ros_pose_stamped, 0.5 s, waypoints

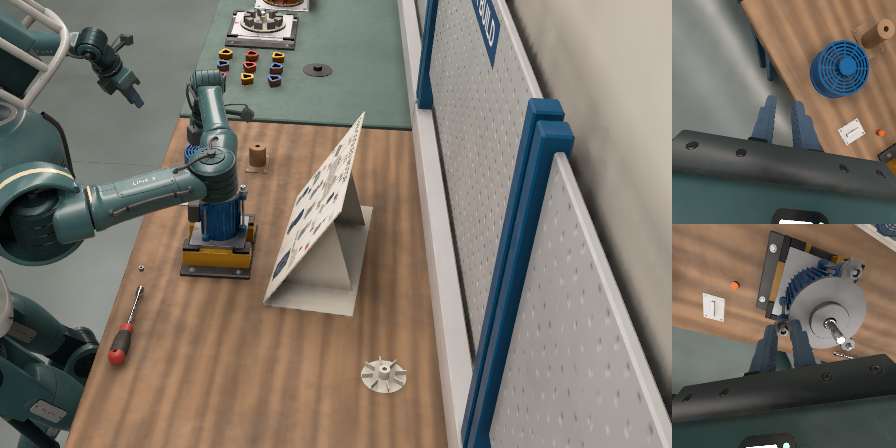R 464 14 188, -1 0 -100, -2 -100 0, 18. L 428 403 185, 48 15 -87, 30 -95 0, 20. Base. Camera -164 -1517 1211, 44 69 -57, 86 -50 6
right_pose: {position: {x: 0.4638, y: 0.0141, z: 0.1878}, orientation: {x: 1.000, y: -0.008, z: -0.003, w: 0.002}}
right_gripper: {position: 0.0180}
left_pose: {position: {x: 0.4284, y: 0.4026, z: 0.1847}, orientation: {x: -0.955, y: -0.145, z: -0.256, w: 0.040}}
left_gripper: {position: 0.0200}
base: {forward: 0.0000, left: 0.0000, turn_left: 0.000}

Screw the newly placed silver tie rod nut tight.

right_pose: {position: {x: 0.4639, y: 0.0141, z: 0.1877}, orientation: {x: 0.859, y: 0.512, z: -0.001, w: 0.000}}
base: {forward: 0.0000, left: 0.0001, turn_left: 0.000}
